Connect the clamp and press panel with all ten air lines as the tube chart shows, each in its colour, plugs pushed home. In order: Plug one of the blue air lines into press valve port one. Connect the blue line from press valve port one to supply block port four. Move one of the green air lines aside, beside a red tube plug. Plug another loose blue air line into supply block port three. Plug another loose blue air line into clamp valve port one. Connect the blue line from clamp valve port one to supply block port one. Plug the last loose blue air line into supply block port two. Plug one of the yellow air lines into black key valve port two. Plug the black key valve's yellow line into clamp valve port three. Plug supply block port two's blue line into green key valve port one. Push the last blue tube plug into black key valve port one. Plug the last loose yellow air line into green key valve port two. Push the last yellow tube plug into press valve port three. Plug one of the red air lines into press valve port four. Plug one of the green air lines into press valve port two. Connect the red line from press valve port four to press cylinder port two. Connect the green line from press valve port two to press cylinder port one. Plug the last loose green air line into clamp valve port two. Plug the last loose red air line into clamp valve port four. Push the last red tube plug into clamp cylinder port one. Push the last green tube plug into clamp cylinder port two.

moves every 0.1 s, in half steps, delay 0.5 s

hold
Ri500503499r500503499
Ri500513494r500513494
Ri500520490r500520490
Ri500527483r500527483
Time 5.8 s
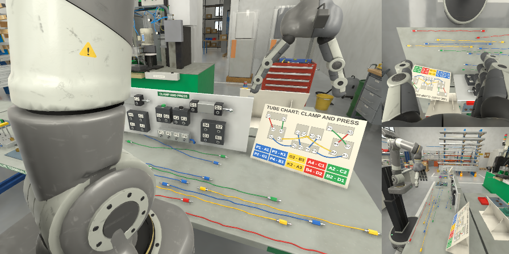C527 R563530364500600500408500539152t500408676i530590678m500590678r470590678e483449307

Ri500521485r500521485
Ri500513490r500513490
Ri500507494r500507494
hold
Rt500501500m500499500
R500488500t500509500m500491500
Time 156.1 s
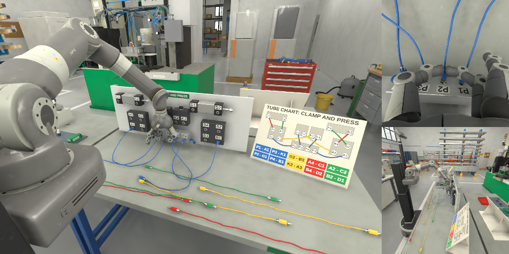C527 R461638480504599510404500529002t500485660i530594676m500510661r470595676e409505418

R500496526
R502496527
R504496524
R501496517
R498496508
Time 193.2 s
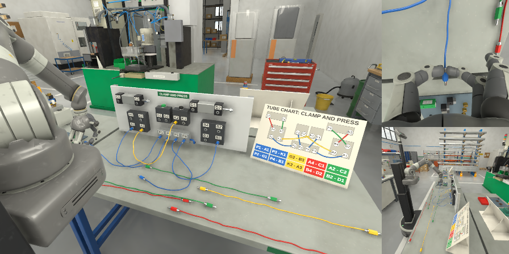C527 R361633465498600497455497411002t500486658i530599675m500511660r470599675e359497394

R598470504500564500500
R598470504501564498500
R602470506499562497500
R601470508498558499500
R601472511498552499500
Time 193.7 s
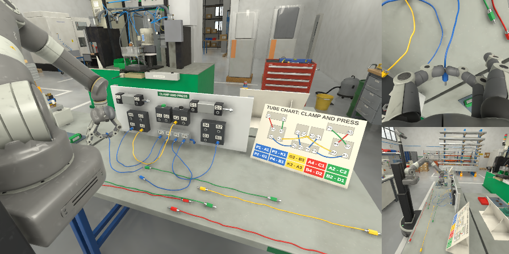C527 R391622467498600499411498455002t500486658i530596676m500511660r470595676e368488396

R603474512499544497500
R598476513499534497500
R590482518501518498500
R576492525500506500500
R557506533
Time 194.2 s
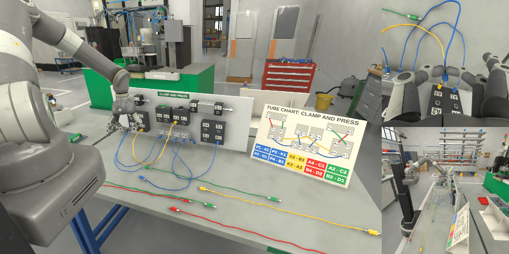C527 R416614468499600500400499508002t500486658i530594676m500511660r470595676e378485400

R536514536
R519516530501500498500
R507510519
R502504508
R500500504
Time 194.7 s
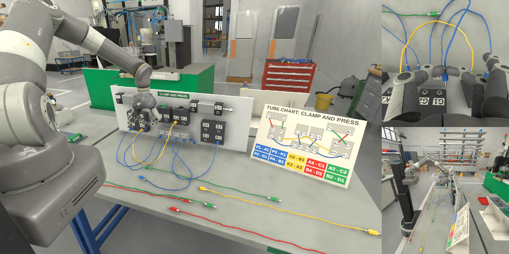C527 R443609473499600500406500534002t500486658i530594676m500511660r470595676e390487407

hold
R500500500
hold
hold
hold
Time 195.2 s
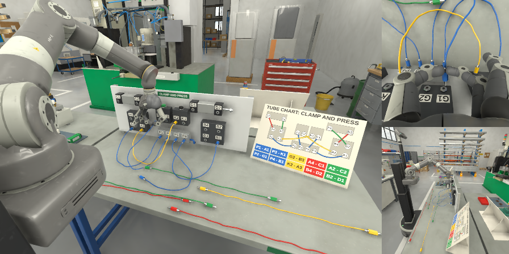C527 R447612479500600500406500534002t500486658i530594676m500511660r470595676e395493411

R507504511502504501500
R514508520503508499500
R511508516
R505504508
R501502506
R501502506
R503502507
R502498508
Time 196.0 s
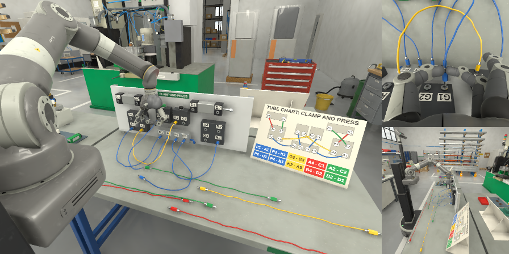C527 R449613481500600501407500536002t500486658i530594676m500511660r470595676e397495412

R500488507508494498500
R499480509517488496500
R499482509514490497500
R499490509
hold
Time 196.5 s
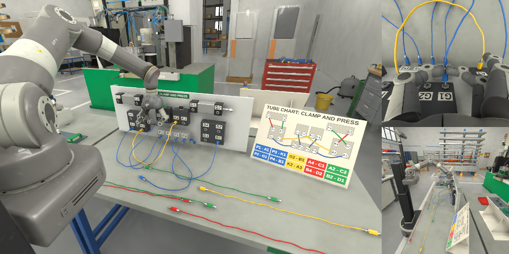C527 R449613483500600501407500537001t500486657i530594676m500511660r470595676e398497413

R499496509501500498500
R499494509
hold
hold
R502496513503498499500
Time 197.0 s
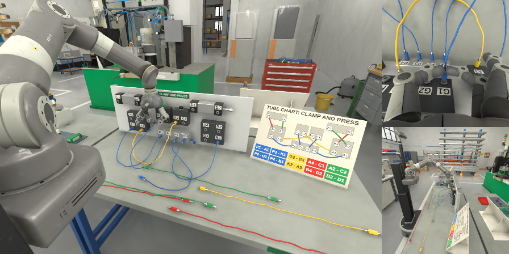C527 R449611484502600508405499531001t500486658i530594676m500511660r470595676e395493411

R502496515506496499500
R502496515508494498500
R501492517509494496500
R504492521
R505492526504498500500
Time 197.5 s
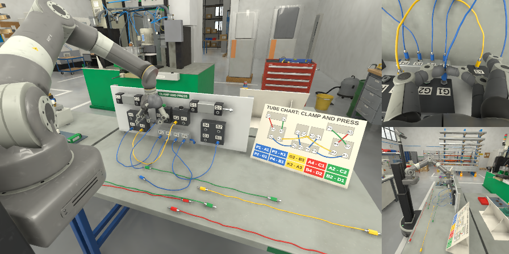C527 R449611484502600508405500532001t500486658i530594676m500511660r470595676e395493411

R506488532
R507486535
R505492531
R501494529
R504494528
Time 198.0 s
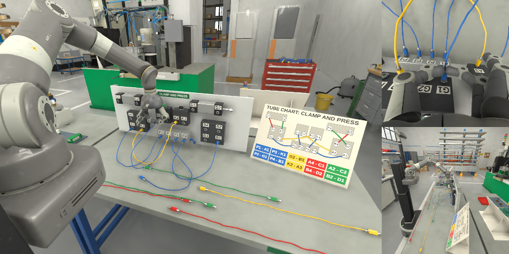C527 R450612485504599512404500528001t500486658i530594676m500511660r470595676e395493411

R505496526
R503494518
R500494512
R497496505
R497496501
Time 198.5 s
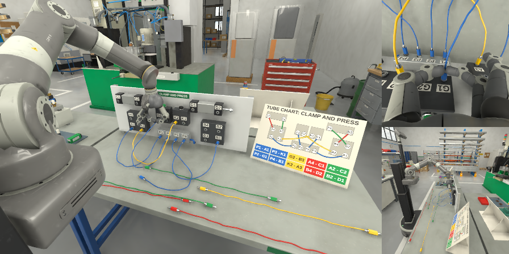C527 R450611486503599512404500528002t500486658i530594676m500511660r470595676e396493411

R497496501
hold
hold
Rt500507496m500488493
Rt500500499m500499500
